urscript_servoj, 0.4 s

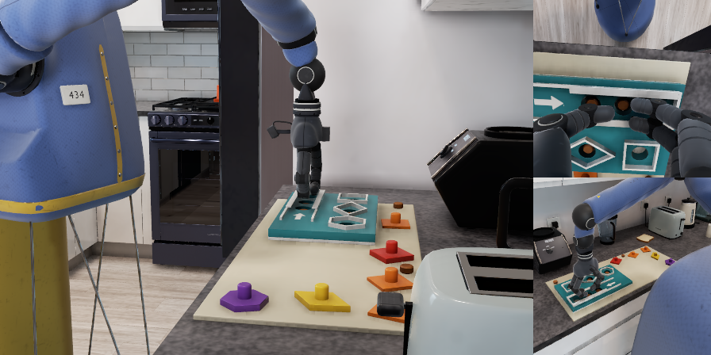R joints 114 0 -108 109 -66 16 91, 577 201 46, 0 0 -100, -31 95 0, 21, tips 0 -22 158, 15 21 160, -15 22 160. Torso joints 655. Camera 1178 -1111 370, -46 87 -19, 88 47 0
servoj([1.9832, 0.0054, -1.8846, 1.9110, -1.1434, 0.2785, 1.5881])
rq_move(219)
set_thumb([0.000, -0.022, 0.158])
set_index([0.015, 0.021, 0.160])
set_middle([-0.015, 0.022, 0.160])
set_torso([0.655])

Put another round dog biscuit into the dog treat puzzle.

servoj([1.9930, -0.0486, -1.8896, 1.7574, -1.1596, 0.3433, 1.4974])
set_index([0.015, 0.022, 0.160])
